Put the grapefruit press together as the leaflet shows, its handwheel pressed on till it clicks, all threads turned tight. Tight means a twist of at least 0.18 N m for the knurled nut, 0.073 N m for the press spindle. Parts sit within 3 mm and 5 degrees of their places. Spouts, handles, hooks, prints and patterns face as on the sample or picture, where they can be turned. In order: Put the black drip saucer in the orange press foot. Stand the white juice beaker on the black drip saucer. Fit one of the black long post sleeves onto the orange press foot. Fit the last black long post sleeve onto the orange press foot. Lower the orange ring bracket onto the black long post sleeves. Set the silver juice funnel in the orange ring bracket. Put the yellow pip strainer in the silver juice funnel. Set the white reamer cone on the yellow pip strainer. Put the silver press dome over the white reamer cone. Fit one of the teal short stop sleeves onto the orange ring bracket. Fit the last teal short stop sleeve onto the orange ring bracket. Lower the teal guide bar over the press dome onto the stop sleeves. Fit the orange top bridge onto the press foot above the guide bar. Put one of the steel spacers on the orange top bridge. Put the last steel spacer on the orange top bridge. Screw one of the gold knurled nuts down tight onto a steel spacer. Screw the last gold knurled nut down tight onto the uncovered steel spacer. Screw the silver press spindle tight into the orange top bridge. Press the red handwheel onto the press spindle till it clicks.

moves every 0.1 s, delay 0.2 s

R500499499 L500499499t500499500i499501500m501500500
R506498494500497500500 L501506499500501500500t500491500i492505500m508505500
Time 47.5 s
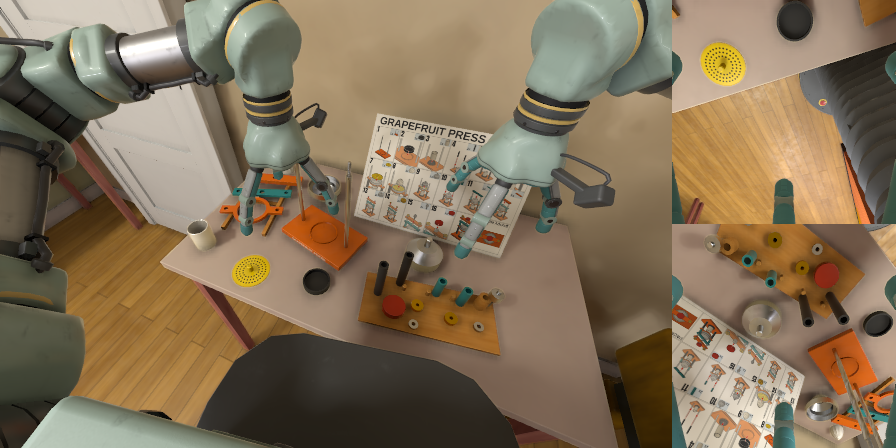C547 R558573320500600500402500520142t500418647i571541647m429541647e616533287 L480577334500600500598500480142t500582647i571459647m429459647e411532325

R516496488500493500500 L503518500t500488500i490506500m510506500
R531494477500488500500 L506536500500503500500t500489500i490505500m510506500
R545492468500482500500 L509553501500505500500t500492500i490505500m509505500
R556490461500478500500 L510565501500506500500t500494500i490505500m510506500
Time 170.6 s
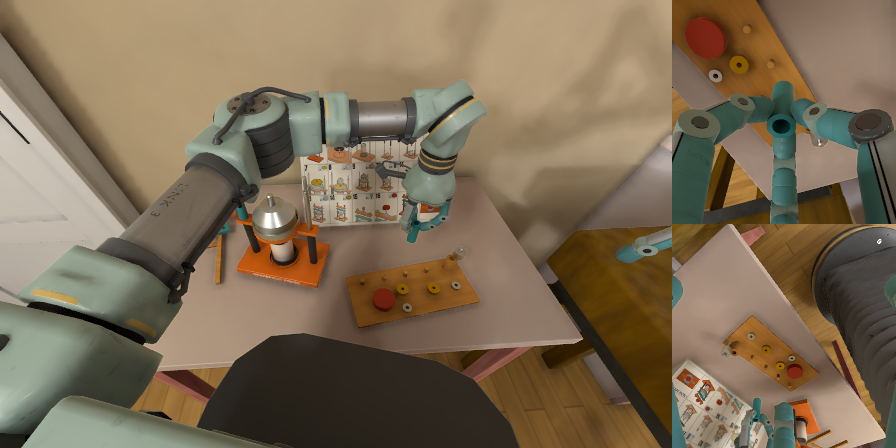C547 R606564286500600500412500452142t500418647i571541647m429541647e643533233 L541602346501600501482499598014t500514646i514492647m487493646e471544332

L440445503500493500500
L440446503500492500500
L440446504499492500500
L440446503499492500500
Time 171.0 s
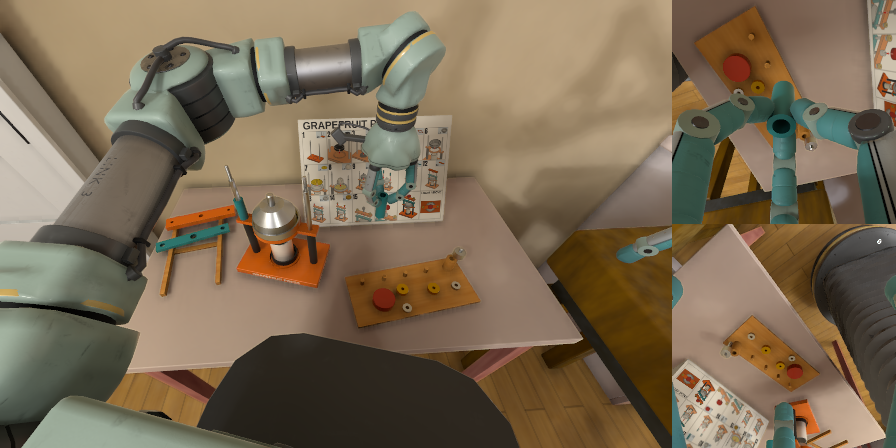C547 R606565286500600500412500452142t500418647i571541647m429541647e643533233 L523586347500600501474499596014t500514646i514492647m487493646e452532333

L441446503499493500500t500490496i486509492m514505493
L442448503500493500500
L450459502500494501500e467478484
L462477502500495501500
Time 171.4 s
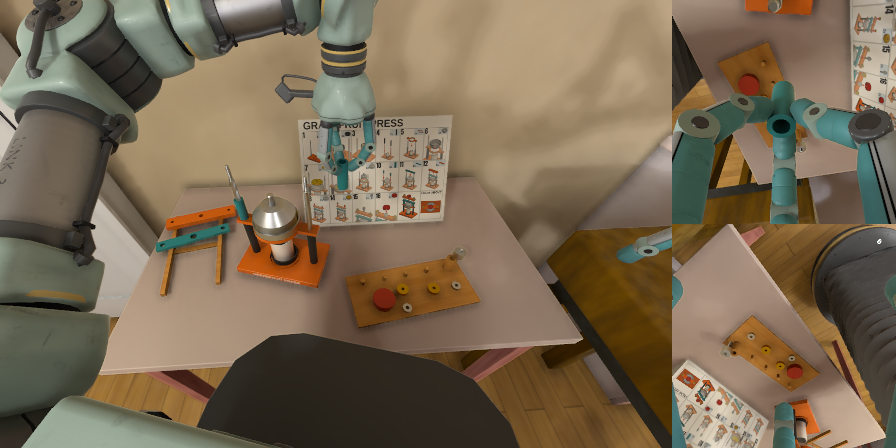C547 R607565286500600500412500452142t500418647i571541647m429541647e643533233 L501566349501600501464500593014t500514646i514492647m487493646e434521328

L477493501
hold
L495500500
hold
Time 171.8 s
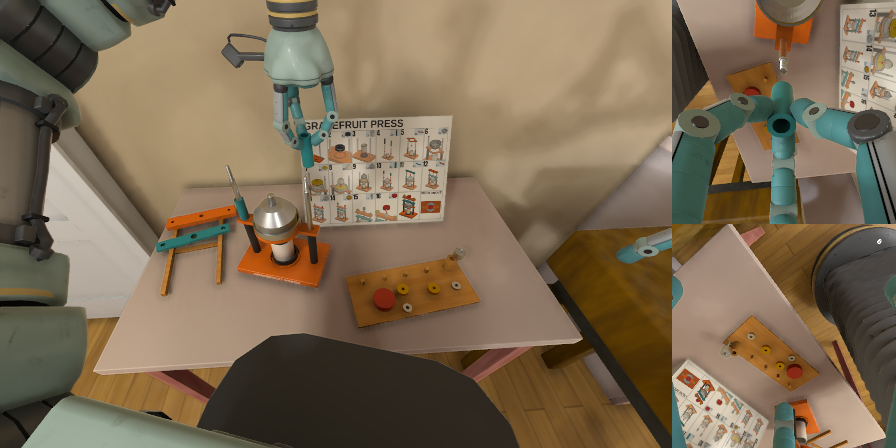C547 R607565286500600500412500452142t500418647i571541647m429541647e643533233 L488556350500600501458500591014t500514647i515492647m487492646e424515324

hold
hold
L499507499500500501500
L499516499500500502500
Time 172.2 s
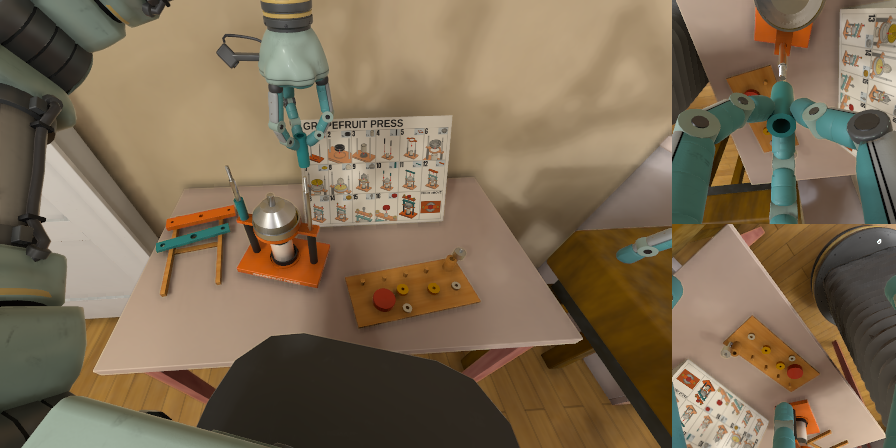C547 R607565286500600500412500452142t500418647i571541647m429541647e643533233 L486556350500600500458499591014t500514647i515492647m487492646e423515324

L499521500500500503500
L499521500
L499520500
L499521499
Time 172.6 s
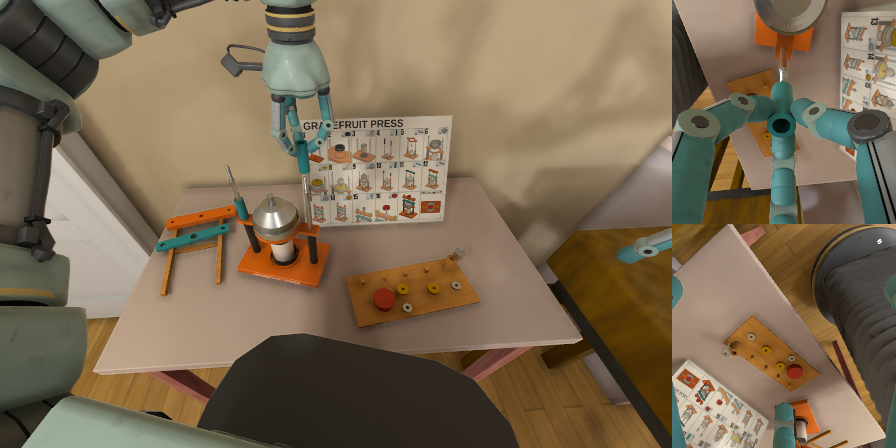C547 R607565286500600500412500452142t500418647i571541647m429541647e643533233 L486560350498600500458499591014t500514647i515492647m487492646e424517325

L498521498
L498519498
L498516499
L499512499
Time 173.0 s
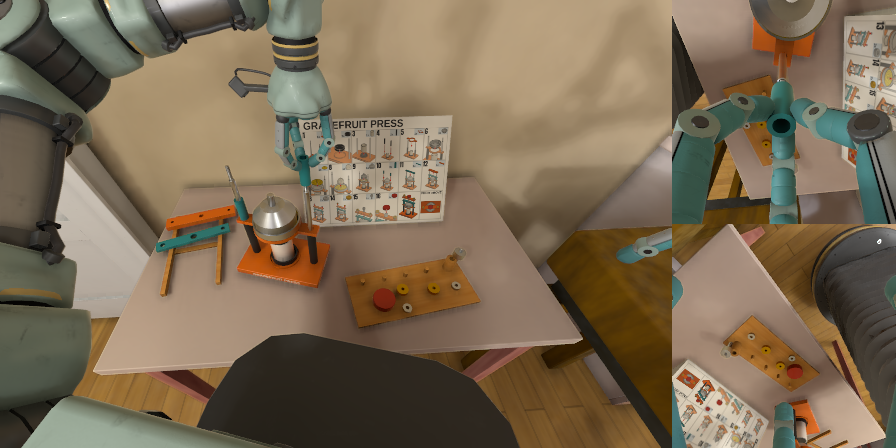C547 R607565286500600500412500452142t500418647i571541647m429541647e643533233 L486567350497600500458498591014t500514647i515492647m487492646e423522326

hold
L499502499t500490495m512506494
hold
hold
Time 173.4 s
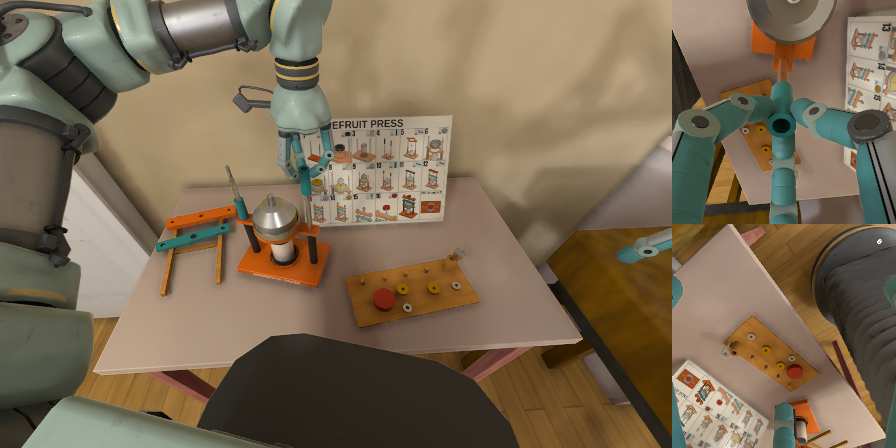C547 R607565286500600500412500452142t500418647i571541647m429541647e643533233 L486572350497600501458498591014t500514647i515492647m487492646e422525327

L499509499502500498500
L498519499505500496500
L497528498511500492500
L496529497516500489500
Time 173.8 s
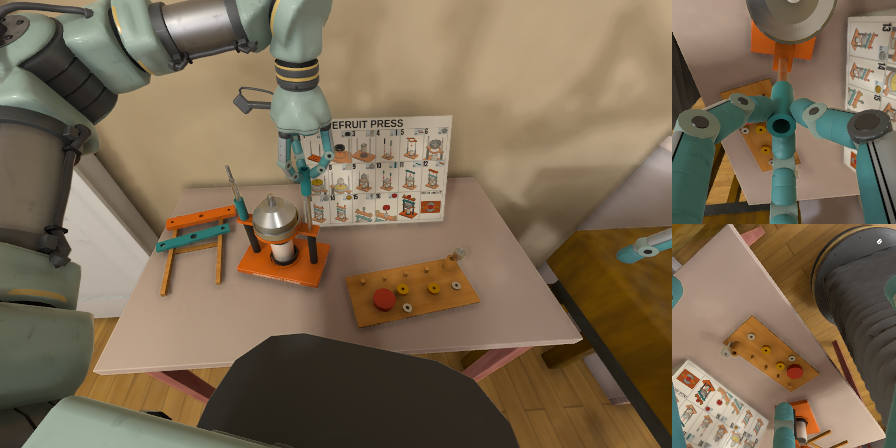C547 R607565286500600500412500452142t500418647i571541647m429541647e643533233 L486573350497600501458498591014t500514646i514492647m487492646e422526327

L496528496519500486500i485508491m513506493
L496527496520500485500
L497527496521500485500
L497528496521500485500
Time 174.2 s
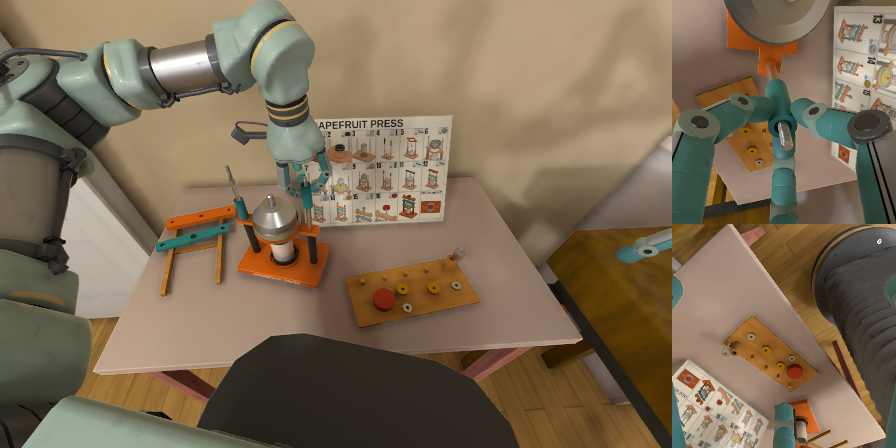C547 R607565286500600500412500452142t500418647i571541647m429541647e643533233 L486583350508598516457489590014t500514647i514492646m487492646e413536327

L497529496518500487500i487508494m515505493
L498528497515500489500
L498525498510500493500
L499520498
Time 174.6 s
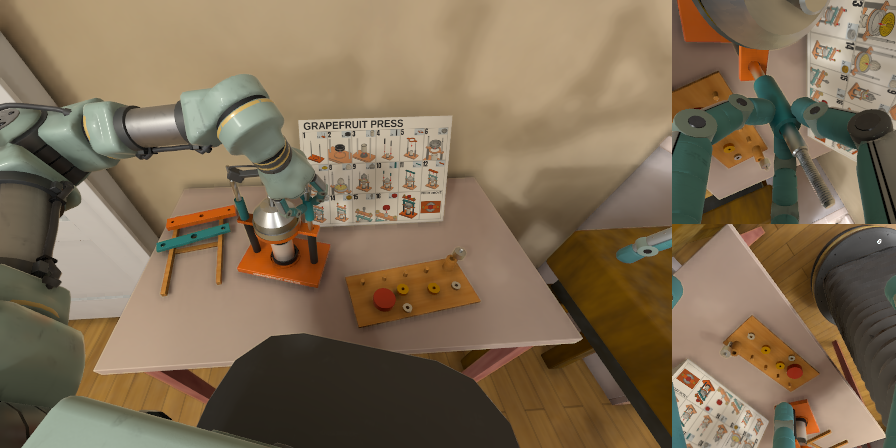C547 R607565287500600500412500452142t500418647i571541647m429541647e643533233 L486592350524589538454475585015t500515647i514492645m485493647e402549323

L499511499502500498500t500490495i488508494m515504492
L500505499t500491496i489508495m514504493
Lt500492496i490507496m513503494
hold
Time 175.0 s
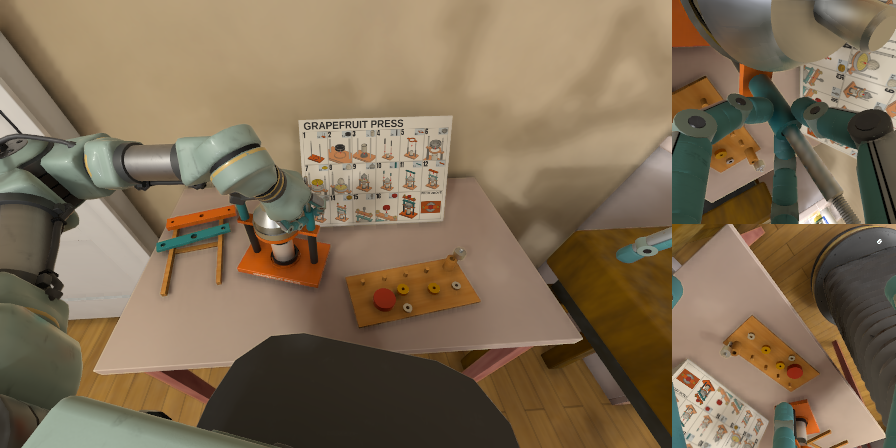C547 R607565287500600500412500452142t500418647i571541647m429541647e644533233 L486599350529584545453471583017t500515647i515491646m485492648e399556321

Lt500490496i489508495m515504493
Lt500489495i487508494m517505492
Lt500494497i493504497m509503496
Lt500501500i499500500m499500500
Lt500502500i501499500m499499500
Lt500503500i503498500m498498500
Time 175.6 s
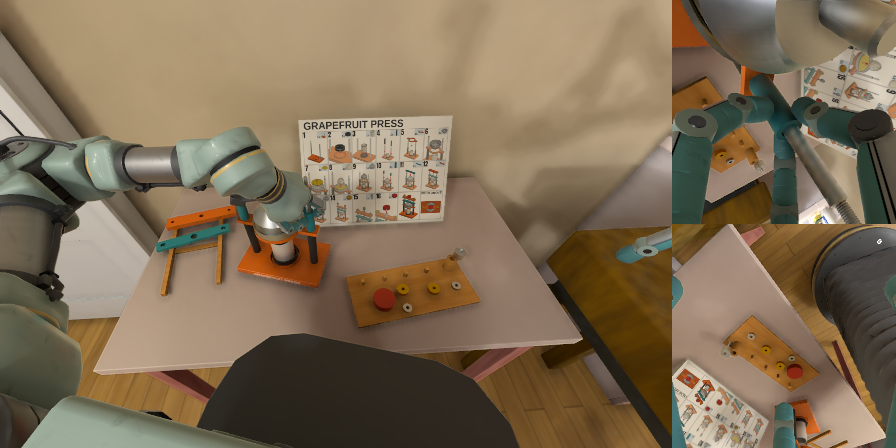C547 R607565287500600500412500452142t500418647i571541647m429541647e643533233 L486600350529584545453472583017t500515647i515491646m485492648e399556321

Lt500503499i504498500m497498499
Lt500508499i508496500m494496499
Lt500515499i514492500m488493499
Lt500518500i516491501m485491500
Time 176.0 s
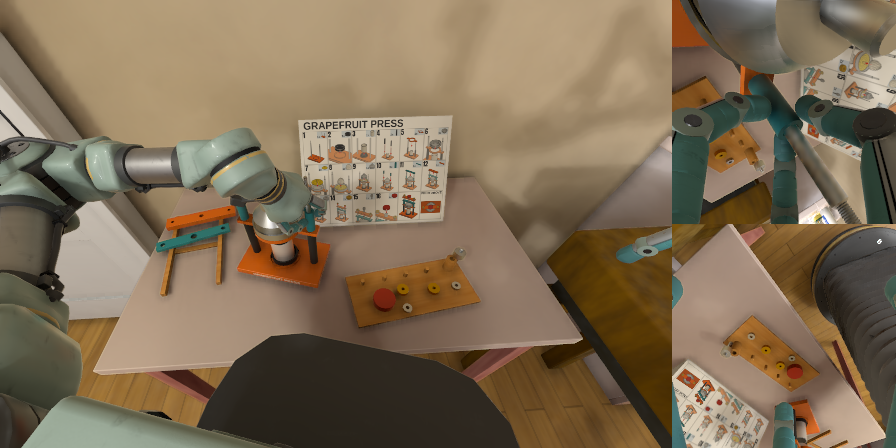C547 R607565287500600500412500452142t500418647i571541647m429541647e643533233 L486600350529584545453471583023t500519647i517490646m482491648e399556321

Li511494500
Li505497500
Lm498498499
hold
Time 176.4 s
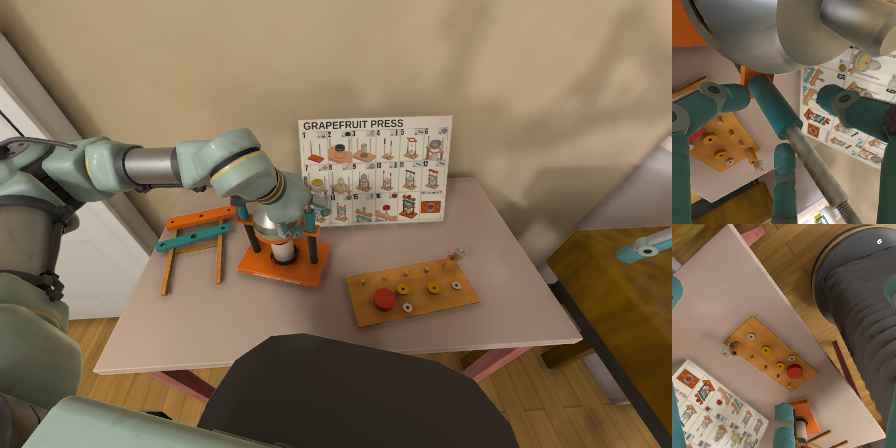C547 R607565286500600500412500452142t500418647i571541647m429541647e643533233 L486600349529584546453471583057t500537647i532482647m468482647e399556321

L497493496
L493482490
L486469483
L478460477
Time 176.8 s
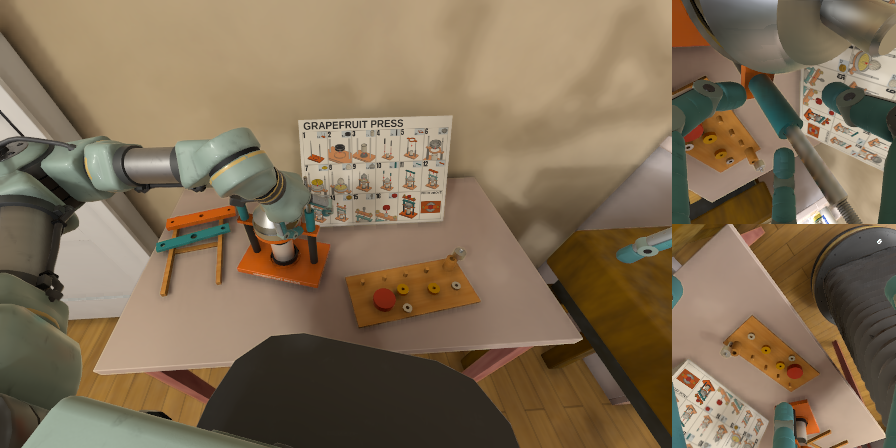C547 R607565286500600500412500452142t500418647i571541647m429541647e643533233 L486600349529584546452471583061t500539647i533481646m466481646e398556321

L463465475
L445480478499500501500
L430497485498500501500
L422511492497500502500
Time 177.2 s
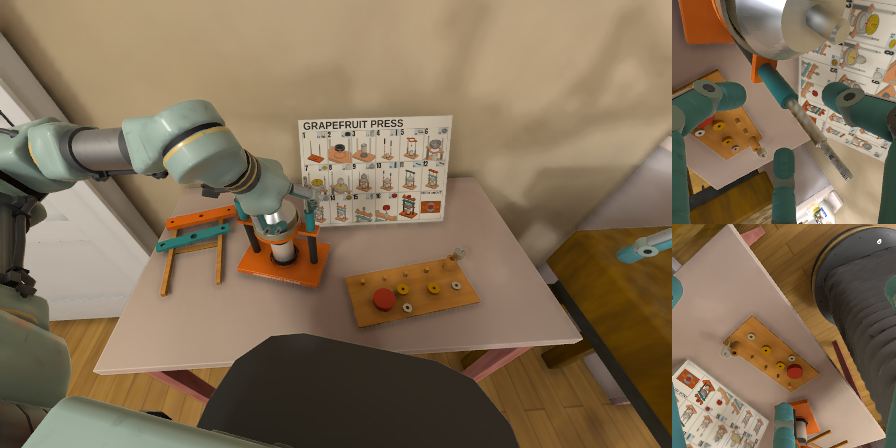C547 R607565286500600500412500452142t500418647i571541647m429541647e643533233 L477588342529584546452471583061t500539647i533481646m466480646e392550316

L422521501494500504500
L427531511492501506500
L434539522488501508500
L441545530486501510500
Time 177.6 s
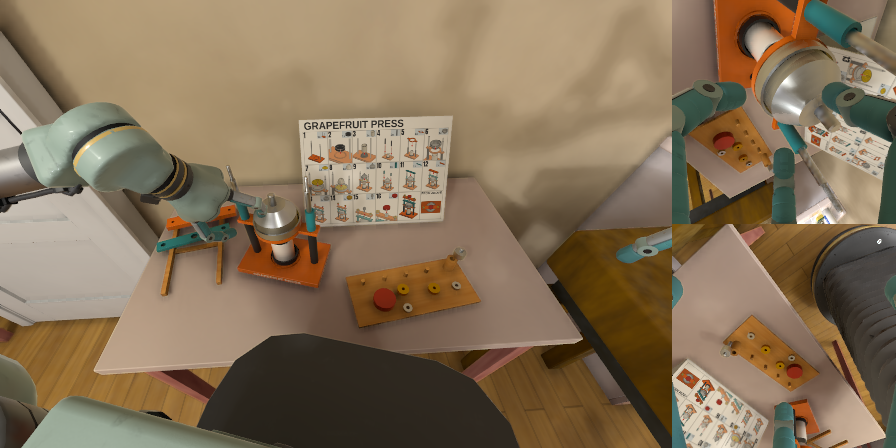C547 R607564287500600500412500452142t500418647i571541647m429541647e644533233 L452592340527587542453474584061t500539647i533481646m466480646e373552295

L445548535485501511500
L447549536485501511500e508506515
L447550536485501511500
L447550536485501511500
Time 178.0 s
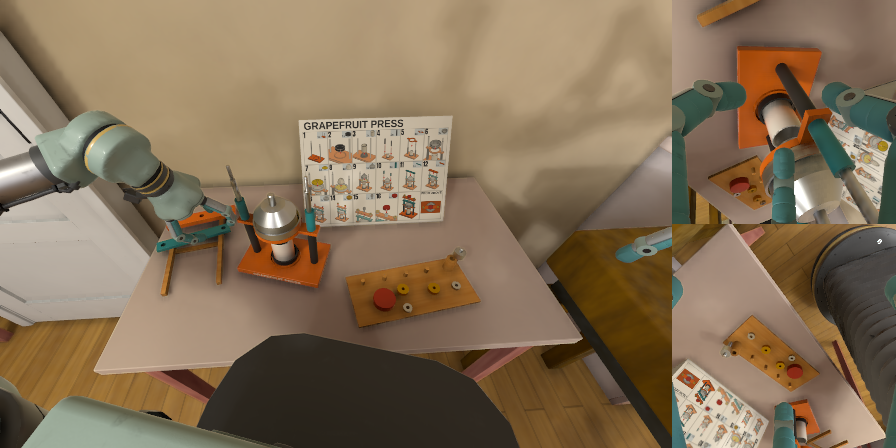C547 R607565287500600500412500452142t500418647i571541647m429541647e644533233 L432607350518595527457483589061t500539647i533481646m466480646e368555287

L448548535486501511500
L449545533487501510500
L454538528489501508500
L463528522492501506500
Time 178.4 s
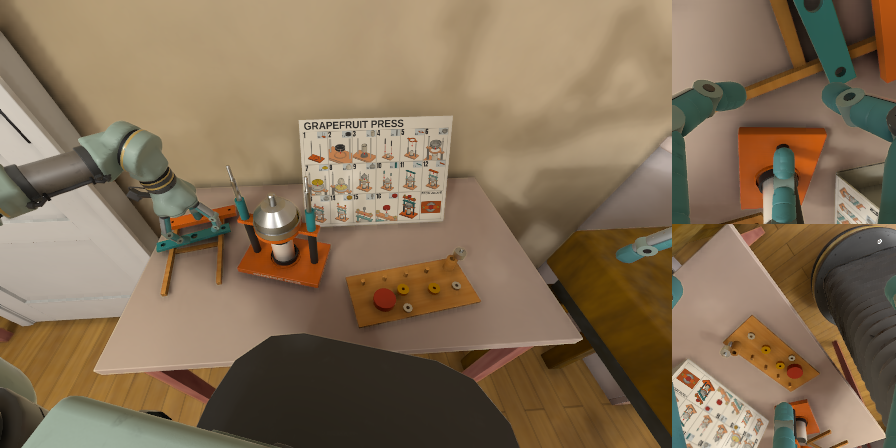C547 R607565287500600500412500452142t500418647i571541647m429541647e644533233 L414624362507599509460494591061t500539647i533481646m466480646e373557295

L476516513
L488507506
hold
hold
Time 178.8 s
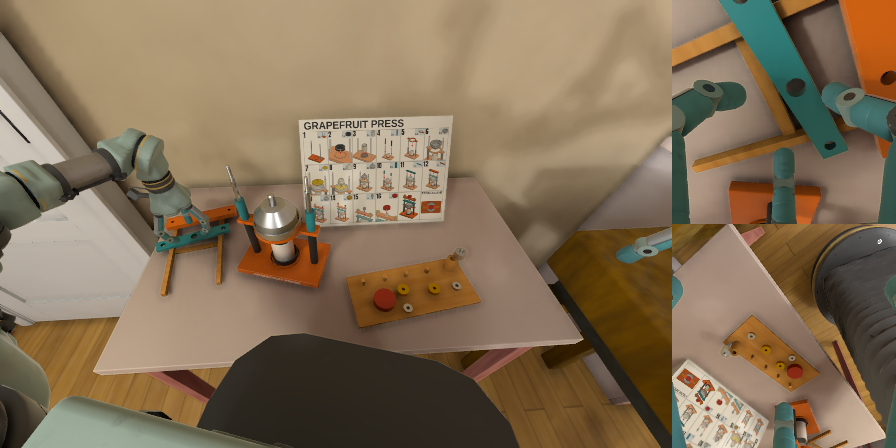C547 R607565286500600500412500452142t500418647i571541647m429541647e644533233 L402634368501600500461501592061t500539647i533481646m466480646e379561302

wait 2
L500499499
hold
L500502500
L500508501
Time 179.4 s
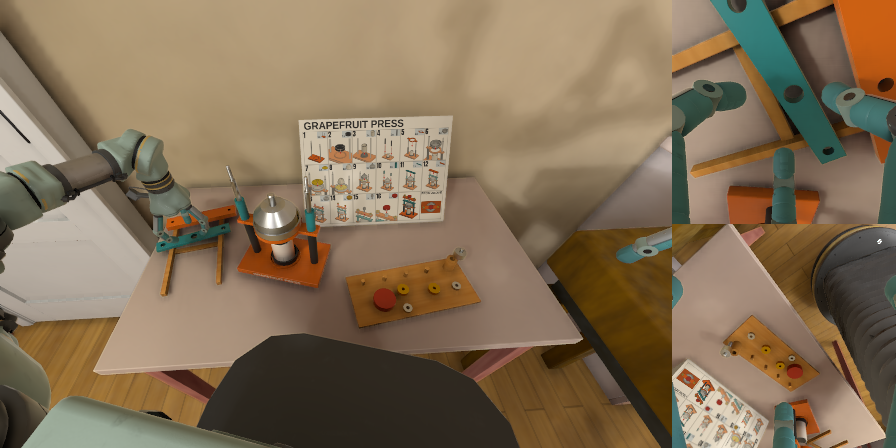C547 R607565286500600500412500452142t500418647i571541647m429541647e644533233 L401634369500600500461500592061t500539647i533481646m466480646e379561303

L500516502500500501500
L500521501
L500520500
L500514499
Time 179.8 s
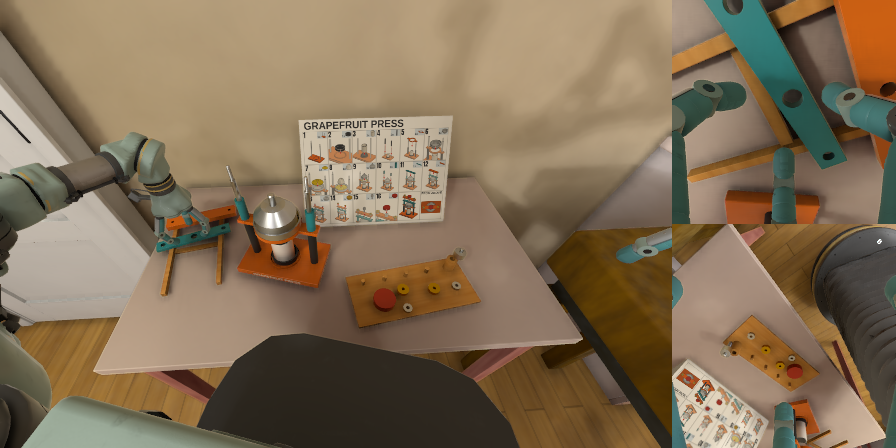C547 R607565287500600500412500452142t500418647i571541647m429541647e644533233 L401637369500600500461500592061t500539647i533481646m466480646e380562304

L500507499
L500503499
hold
hold
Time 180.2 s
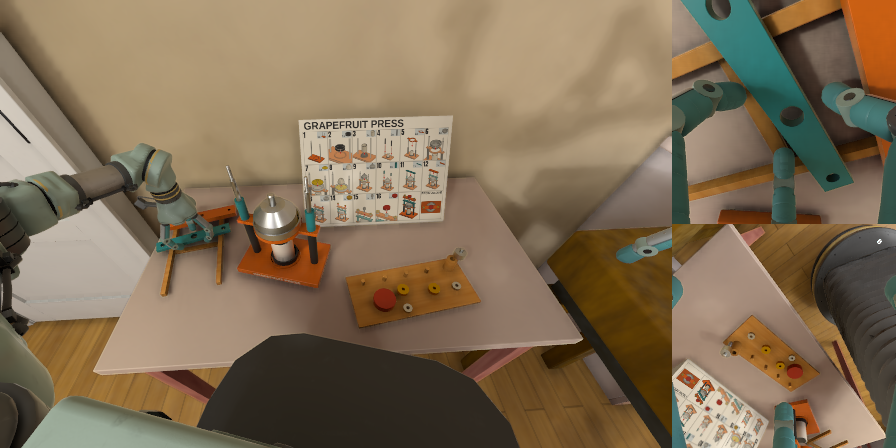C547 R607565286500600500412500452142t500418647i571541647m429541647e644533233 L401643370499600500461500592061t500539647i533481646m466480646e381565304

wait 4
L501498499
hold
hold
Lt500496502i496502501m504503501
Lt500495501
Lt500494501i495503500m505503500
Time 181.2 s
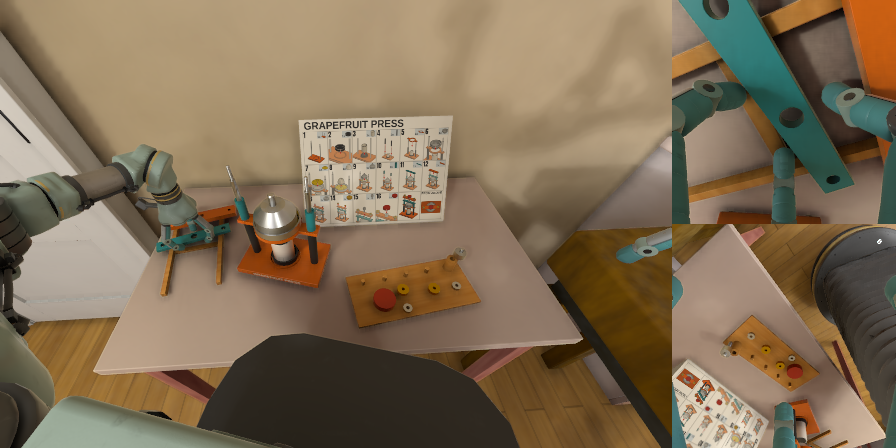C547 R607565286500600500412500452142t500418647i571541647m429541647e644533233 L401643370499600500461500592061t500539647i533481646m466480646e381565305

Lt500493501i495503500m505503500
Lt500493500
Lt500492500m503501500
Lt500492499
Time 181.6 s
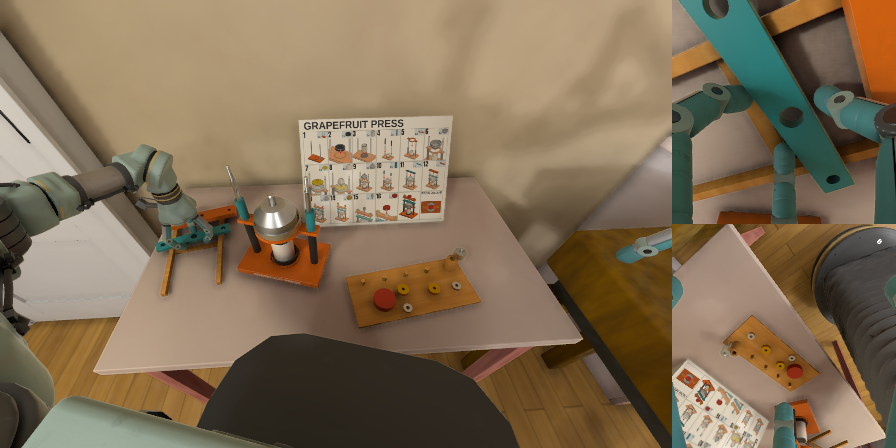C547 R607565286500600500412500452142t500418647i571541647m429541647e644533233 L401643370499600500461500592049t500532648i528484647m471484647e381565305

Lt500493499i498501499m502501499
Lt500492499i498503498m502503498
Li498504498m503505498
Lt500493499i498506498m503506498
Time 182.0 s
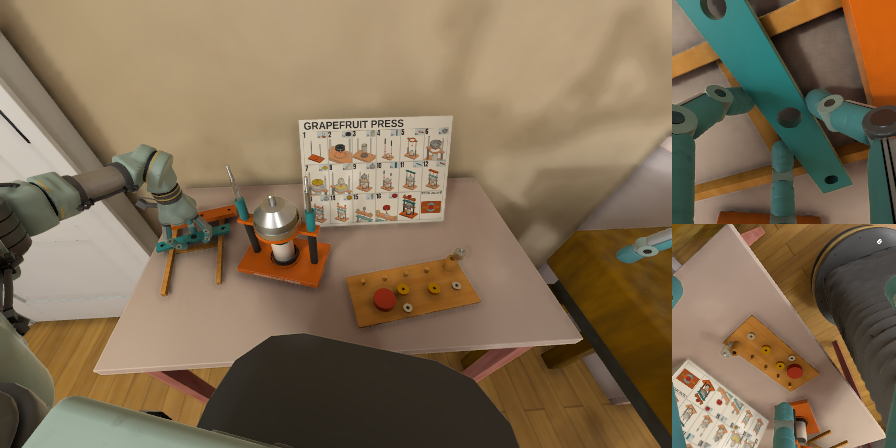C547 R607565286500600500412500452142t500418647i571541647m429541647e644533233 L401643370499600500461500592043t500526649i527483647m473483647e381565305

Li497507499m503508499
Li497508499m503509499
hold
L500493499
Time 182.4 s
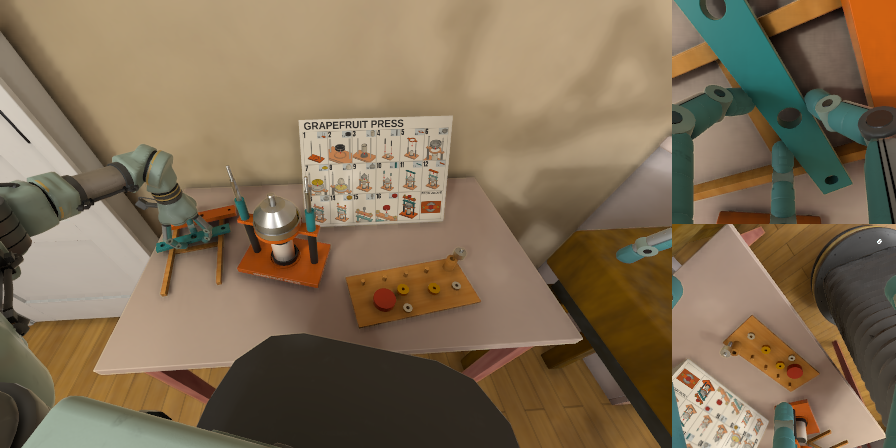C547 R607565287500600500412500452142t500418647i571541647m429541647e644533233 L401643370499600500461500592042t500526650i527484646m474484646e381565305

L501480499
L506462500500501500500
L516445501500504500500
L525433501500506500500
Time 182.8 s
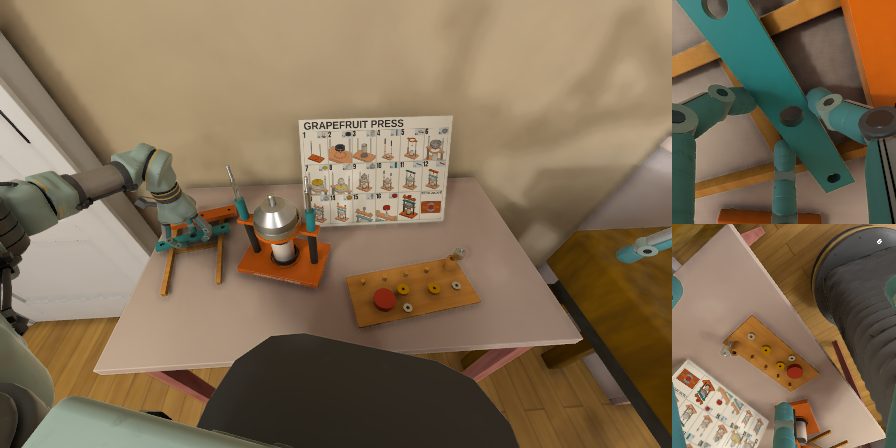C547 R607565287500600500412500452142t500418647i571541647m429541647e644533233 L401642370499600500461500592042t500527650i526485647m473486647e381564304

L531428502500508500500
L534426502500508500500
L535426503500508500500
L535426503501508500500
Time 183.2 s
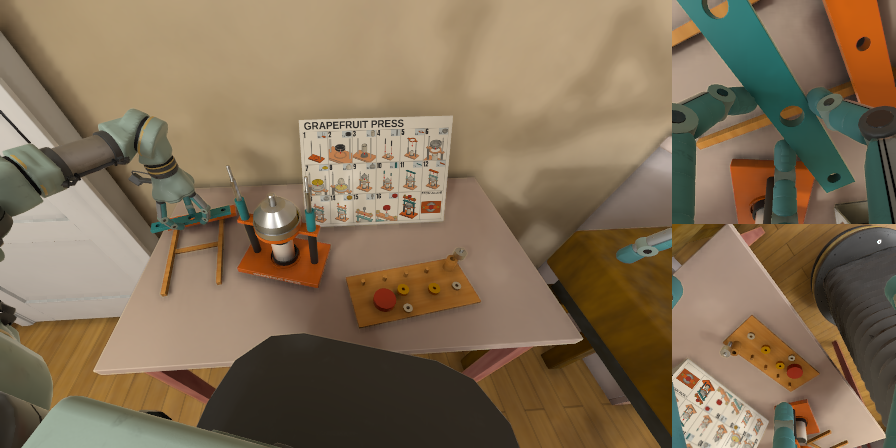C547 R607565286500600500412500452142t500418647i571541647m429541647e644533233 L408622370499600500466499594042t500527650i526485647m473486647e381556305

L535426503501509500500
L536427502501509500500
L539428499500509500500
L545434494500510500500
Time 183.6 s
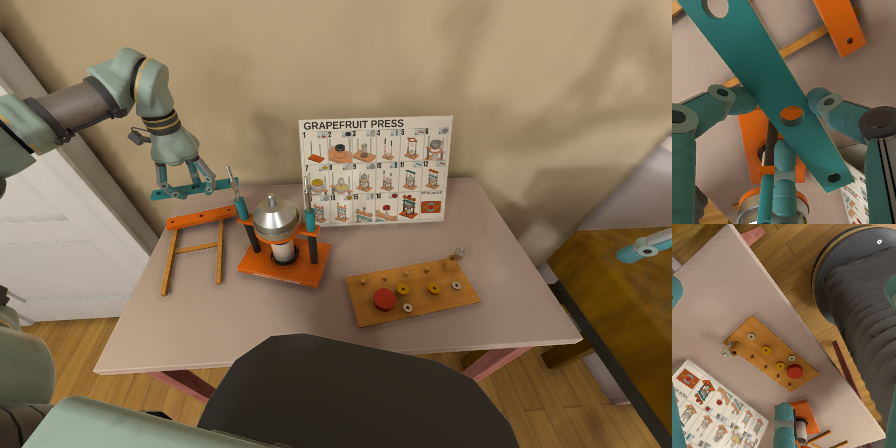C547 R607565286500600500412500452142t500418647i571541647m429541647e644533233 L419597372499600501475498597042t500527650i526485647m473486647e385545309

L554444486500511500500
L561456478500512500500
L566468471501512500500
L567478466501515500500
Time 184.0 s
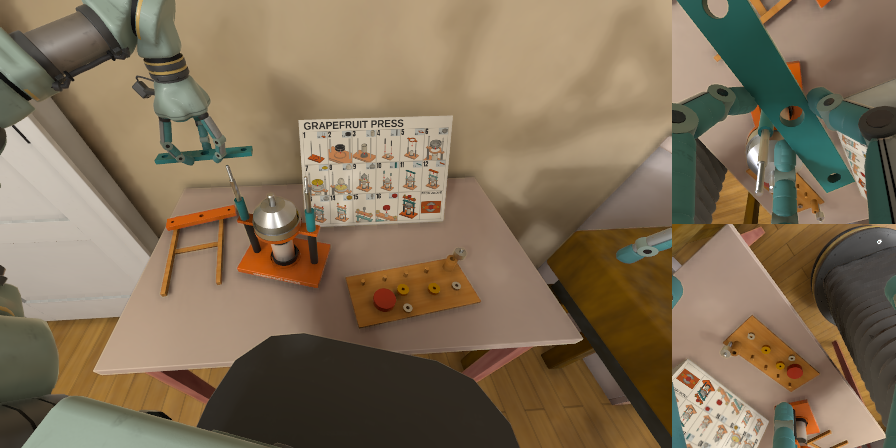C547 R607565286500600500412500452142t500418647i571541647m429541647e644533233 L434575371499600502487498599042t500527650i526485647m473486647e394532314

L566485462501521500500
L555494466501522500500
L539504474501519500500
L522510484500512500500
